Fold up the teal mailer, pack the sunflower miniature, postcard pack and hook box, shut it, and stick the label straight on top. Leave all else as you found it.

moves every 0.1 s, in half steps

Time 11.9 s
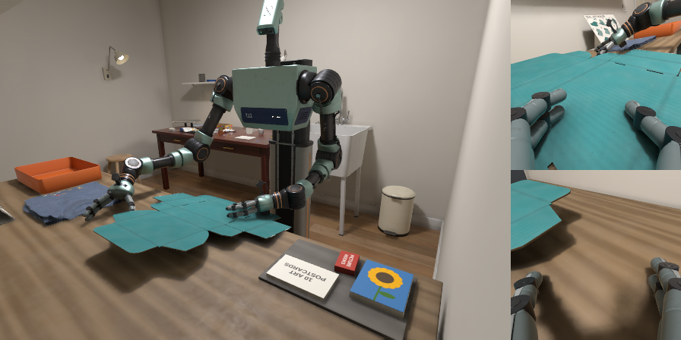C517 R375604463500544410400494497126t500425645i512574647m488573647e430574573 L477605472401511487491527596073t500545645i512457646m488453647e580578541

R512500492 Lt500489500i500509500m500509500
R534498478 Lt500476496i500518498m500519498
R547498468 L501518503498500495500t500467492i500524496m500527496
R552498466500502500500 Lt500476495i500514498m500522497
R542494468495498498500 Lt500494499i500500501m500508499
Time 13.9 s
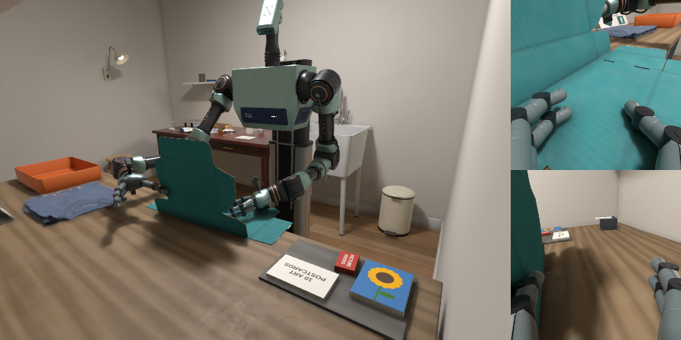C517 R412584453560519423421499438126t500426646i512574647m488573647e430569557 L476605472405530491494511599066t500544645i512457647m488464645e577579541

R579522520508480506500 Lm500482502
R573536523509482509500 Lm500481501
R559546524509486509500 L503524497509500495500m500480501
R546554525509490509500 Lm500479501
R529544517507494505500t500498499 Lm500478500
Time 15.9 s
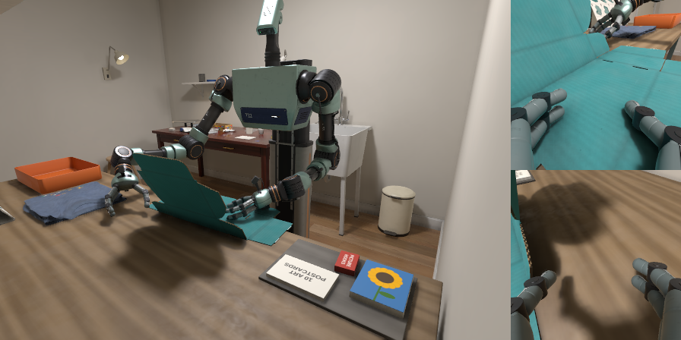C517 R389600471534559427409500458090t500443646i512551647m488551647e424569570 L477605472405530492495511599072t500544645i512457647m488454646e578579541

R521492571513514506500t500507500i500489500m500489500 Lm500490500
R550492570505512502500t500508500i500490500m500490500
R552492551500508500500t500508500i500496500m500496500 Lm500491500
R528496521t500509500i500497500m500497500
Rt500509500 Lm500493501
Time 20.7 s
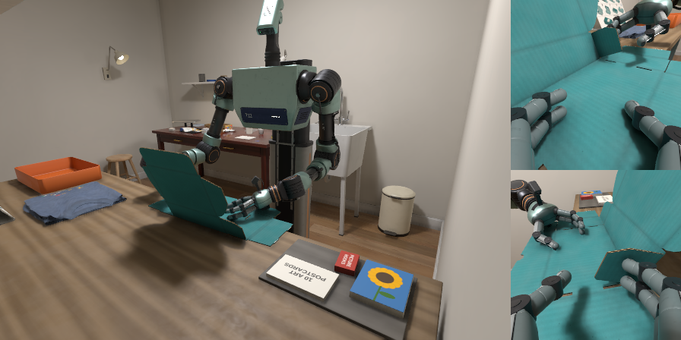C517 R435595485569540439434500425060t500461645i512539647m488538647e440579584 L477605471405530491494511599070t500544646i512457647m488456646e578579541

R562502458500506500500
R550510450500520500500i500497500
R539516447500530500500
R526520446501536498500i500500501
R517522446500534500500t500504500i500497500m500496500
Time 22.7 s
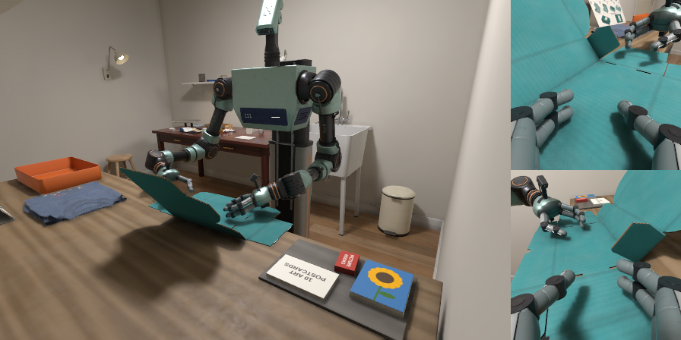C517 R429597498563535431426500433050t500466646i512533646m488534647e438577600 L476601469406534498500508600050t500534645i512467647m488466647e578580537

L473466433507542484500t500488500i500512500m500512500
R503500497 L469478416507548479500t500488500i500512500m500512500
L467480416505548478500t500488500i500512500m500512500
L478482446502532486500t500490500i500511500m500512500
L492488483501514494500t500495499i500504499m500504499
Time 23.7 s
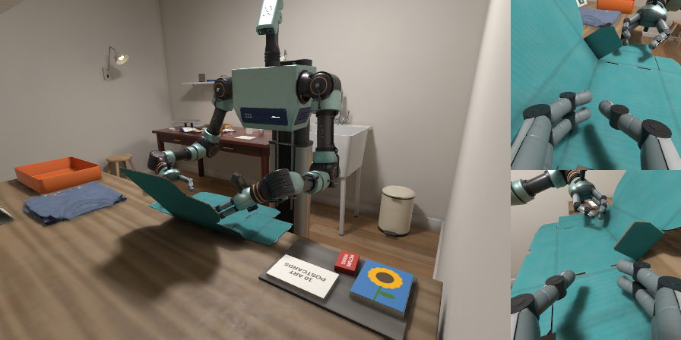C517 R429597498563534430425501434050t500466646i512533646m488534647e438576604 L469596451418547533538500593009t500513644i512487646m488487646e564582494

L501500498t500504502i500498501m500498501
Lt500499500i500501500m500501500
Lt500494498i500505499m500505499
Lt500490496i500508497m500508497
Lt500503502i500498501m500499501
Lt500506503m500496502 B498500500
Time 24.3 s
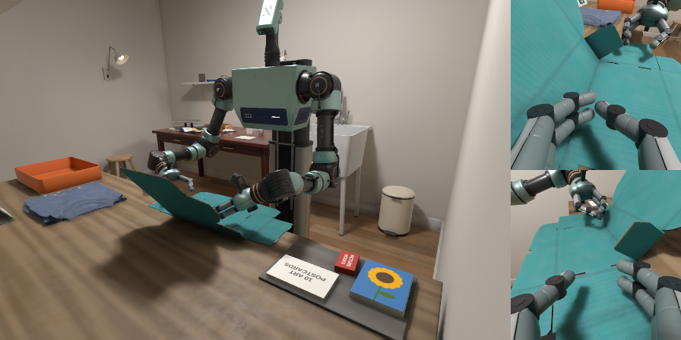C517 R429597498563534430425501434050t500466646i512533646m488534647e438576604 L468596451418547533538500593000t500508642i512492644m488492644e564582494

B489501500
B474502499
B460503499
Lt500501500 B450504500
B446505500
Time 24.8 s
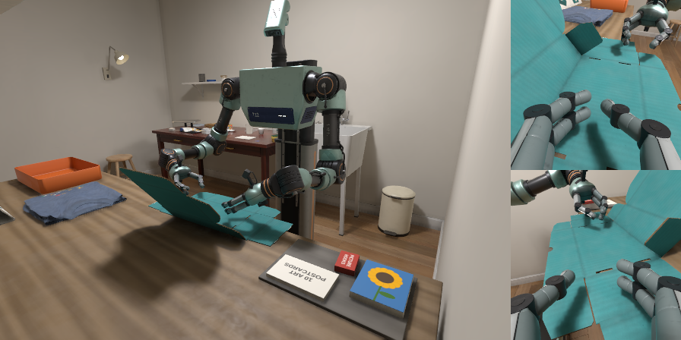C517 R440597510563534430425500434050t500466646i512533646m488534647e449576617 L479596464418547533538500593011t500515645i512486646m488487647e575582506

B447505499
B455504499
B468502500
B483501500
R495502496500500500500
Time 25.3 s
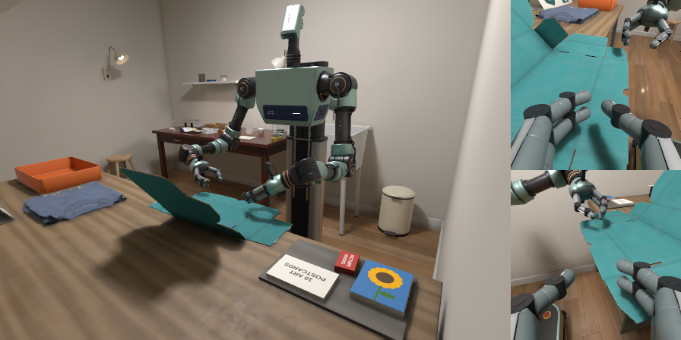C517 R454597527562534429425500434050t500466646i512533646m488534647e463576632 L493595480418547533538500593012t500515645i512486646m488487647e588582522

hold
L499502497500500500500
hold
hold
hold
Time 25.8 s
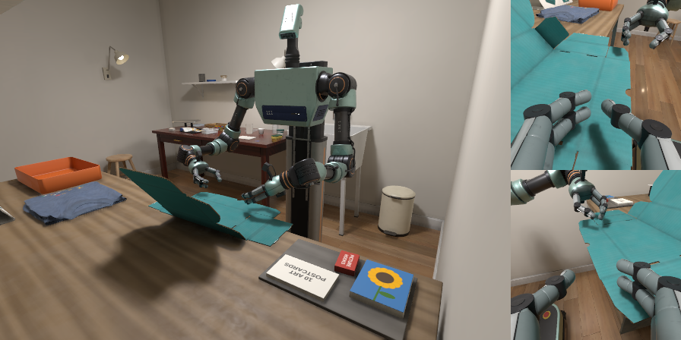C517 R453597526562534430425500434050t500466646i512533646m488534647e463576632 L493596479418547533538500593012t500515645i512486646m488487647e588582522

hold
L501500498
hold
hold
R511504509495506498500 L480500487494506504500
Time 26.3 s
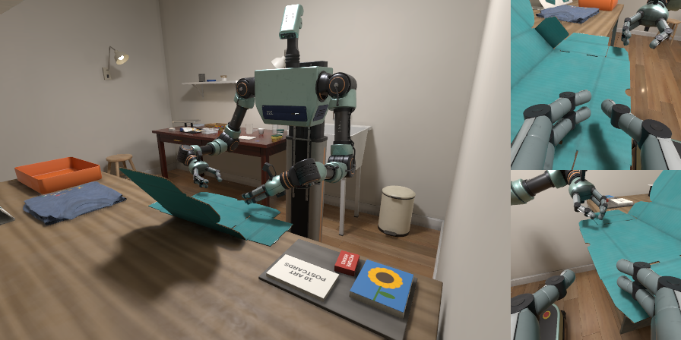C517 R453597526562534430425500434050t500466646i512533646m488534647e463576632 L493596479418547533538500593012t500515645i512486646m488487647e588582522

R523512521486518492500 L442506463483518510500
R531520529480526487500 L416508448476526514500
R533522530477526488500 L411508443474526515500
R534526526479526488500 L421506447476524514500
R539530521481526489500 L431508454479520513500
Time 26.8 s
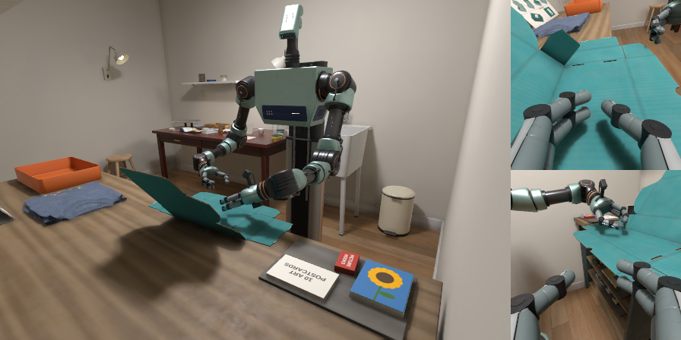C517 R461602532548515414413499451050t500466646i512533646m488534647e476575647 L472598466421545542555523580012t500515645i512486646m488487647e566573506

R544544513483522490500 L447516466483516510500
R551564498486516492500 L475524482
R548572475492508494500 L495532496
R530558452498502499500 L502534501498498499500
R510536437 L502526501
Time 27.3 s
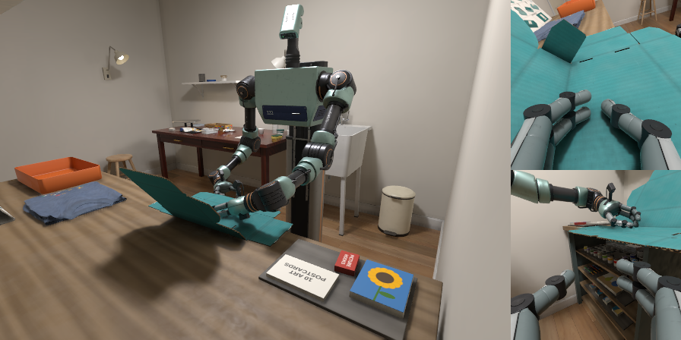C517 R472618528537503407407500463050t500466646i512533646m488534647e494580638 L465604461422544544559532574011t500515645i512486646m488487646e558565499

R488514427
R478492431 Lm500499500
R482472451504498502500
R496458470505494502500
R514454484509488504500 Lt500502501m500499501
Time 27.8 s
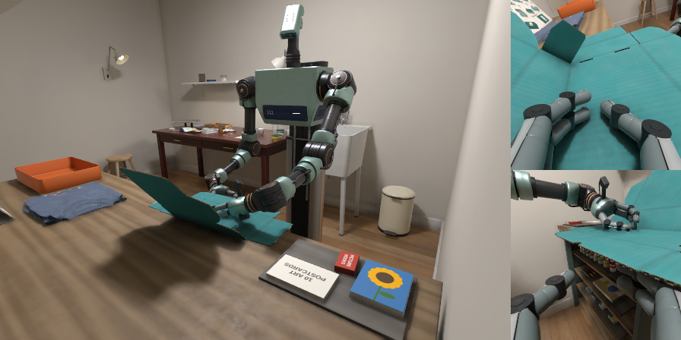C517 R469614513539505408408499461050t500466646i512533646m488534647e492583625 L465605462421544544559532574011t500514645i512486646m488486646e558565498

R523452488511484505500
R523448484513486506500 Lm500500501
R518446475510488507500 Lt500505502
R509446469508488508500 Lt500507503
R501448463502490510500 L504524502t500509504m500503500
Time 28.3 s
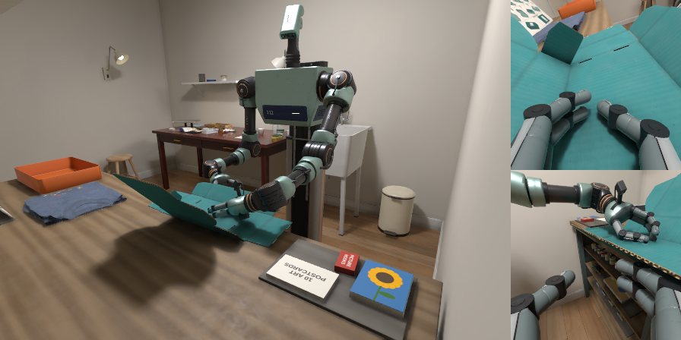C517 R474602509549516414413501450050t500466646i512532646m488534647e492584622 L465604461421544543559532574008t500510643i512486646m488483647e557565498

R491456457498490514500 Lt500510504
R483464453495490517500 Lt500510504m500504499
R476472450493490516500i500504501 Lt500510504m500504499
R473484453496488514500 Lt500510504m500505499
R469500456499490508500m500502500 Lm500506498
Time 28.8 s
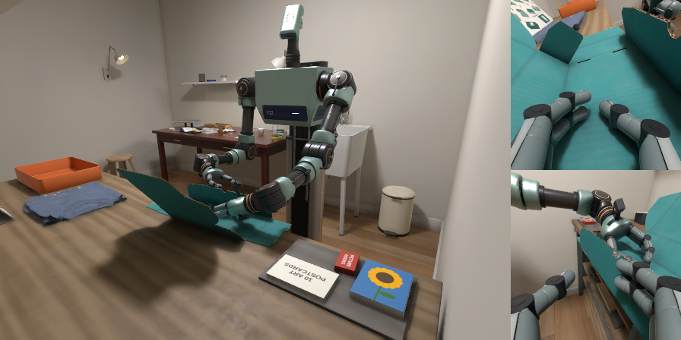C517 R470594498554520419419489443048t500466646i512533647m488529647e486584609 L465605461421544543559533574011t500512645i512486646m488483648e557565498

R474508465498492505500m500505500 Lt500511504m500507498
R487506481 Lt500512504
R499502506501498498500i500500499m500507501 Lm500507497
R510504537505500493500m500508501 Lt500512503m500507497
R510514561509502491500m500508501 Lt500513503m500508497
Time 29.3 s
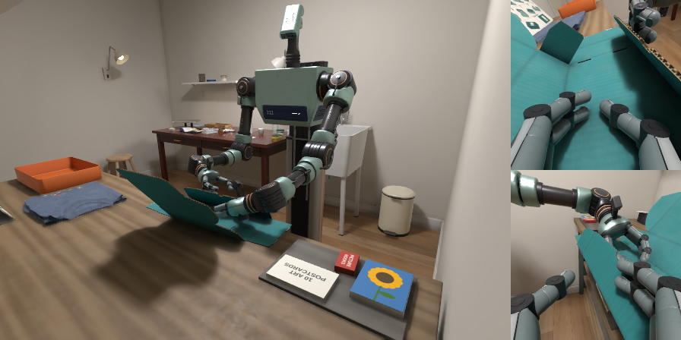C517 R468596497557521421421489440049t500466646i512533646m488532647e482584607 L465605461421544543559533574010t500513645i512486646m488485647e557565498

R499526572509504489500m500506500
R479534576511502490500
R455534576513498495500m500500499 Lt500513504
R433530573513498501500i500500501m500497500
R417518568511500505500 Lt500513504
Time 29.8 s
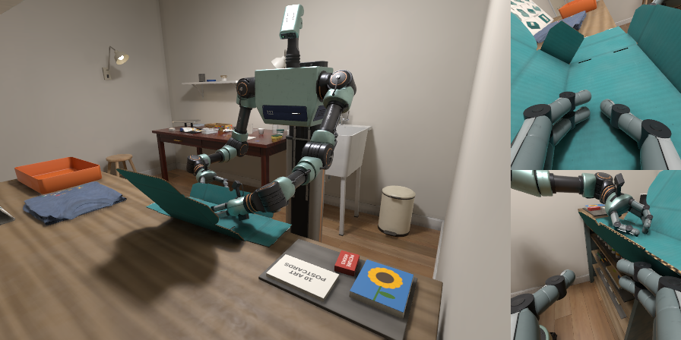C517 R459604517558527423420500440051t500466646i512533646m488536647e473581625 L465605461421544543559533574011t500514645i512486646m488486647e557565498

R428508549508500506500m500497500
R462500522 Lt500514504
hold
hold
hold
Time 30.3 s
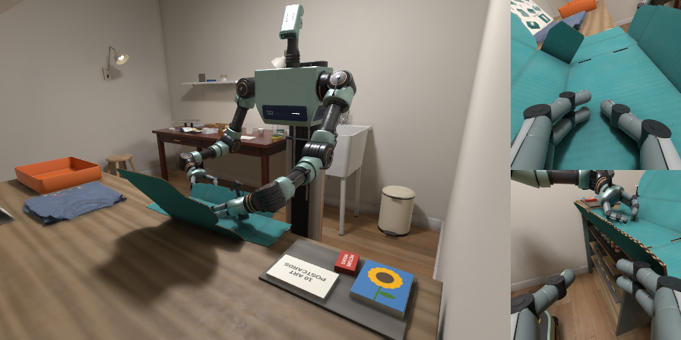C517 R449605523557531424420500440050t500466646i512533647m488533647e465577630 L465605461421544543559533574011t500514645i512486646m488486647e557565498

hold
hold
R502500501
hold
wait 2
R474490489494490508500
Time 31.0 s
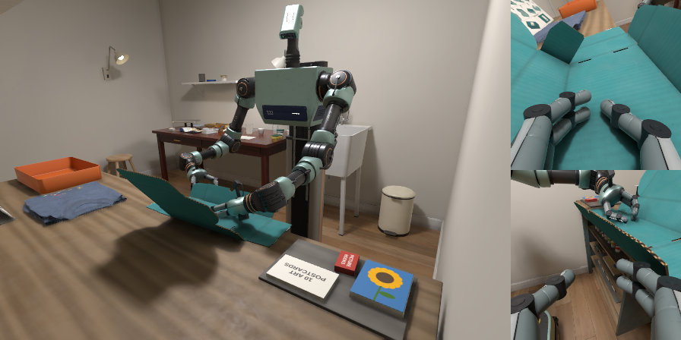C517 R449605524557531424420499439050t500466646i512533647m488533647e465577630 L465605461421544543559533574011t500514645i512486646m488486647e557565498

R452482475488478517500t500499500i500501500m500501500
R454480465485476520500
R470480458483476519500t500498500i500503499m500502500
R485480454483474519500t500498500i500504499m500502500
R499484453481474518500t500497500i500505499m500503500
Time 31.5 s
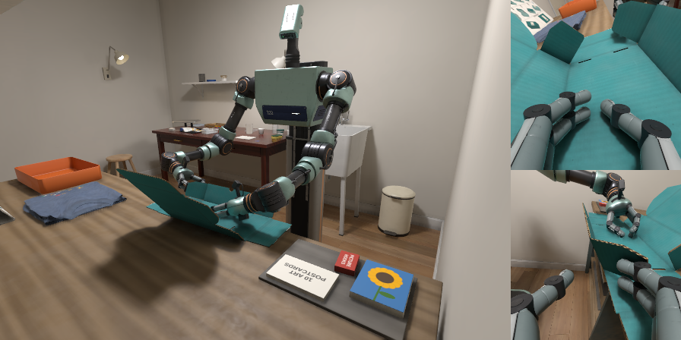C517 R440600513569530434439476425053t500464646i512534646m488535647e456575611 L465605460421544543559533574011t500514645i512486646m488486647e557565498

R514486454478480514500i500506500m500502500
R527490455479486508500t500501500i500502501m500499500
R532496462488492501500t500506499i500496500m500495499 Lt500514503
R532500468498496495500t500511498i500491499m500492499 Lm500505498
R527500475506498492500t500515497i500488498m500489498
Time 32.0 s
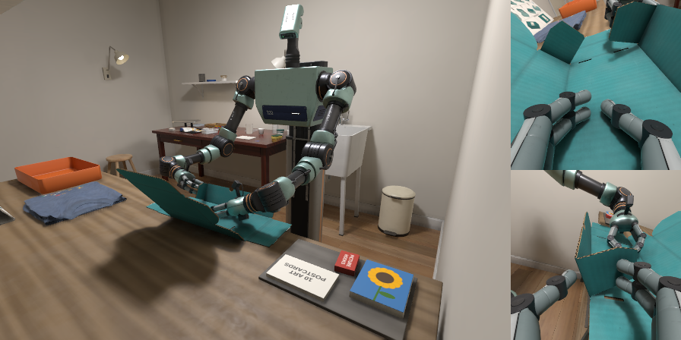C517 R448598503575524438447466423044t500470644i512531646m488531646e458575597 L464605460421544543559533574011t500515645i512486646m488487646e557565498

R522500479511498490500t500512498i500489499m500490499
R518502484513500490500t500512498i500489499m500490499 Lt500513504
R515502485513500490500t500510498i500491499m500492499
R513502486511500490500t500512497i500489498m500491498
R512502488510502491500t500511497i500490498m500491498
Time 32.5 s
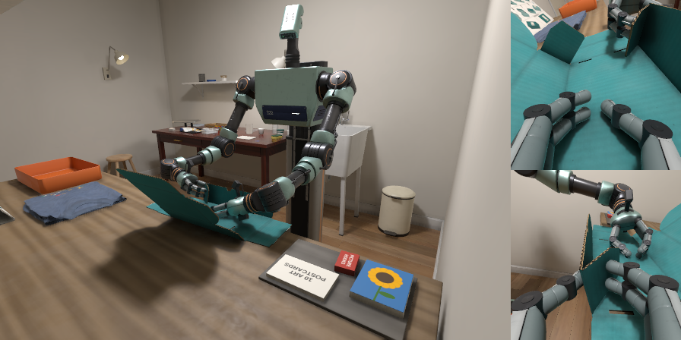C517 R452599499577524441445480419018t500483642i512519644m488517644e459574592 L464605460421544543559533574011t500515645i512486646m488487646e557565498

R510502491512502492500t500510497i500491498 Lt500513504m500504499
R508500492512502492500t500509498i500492499m500494500
R507500494510504491500i500493499m500495500 Lt500512504
R507500494510504491500t500506499m500495499
R507500494510504491500t500507499i500495499m500494499
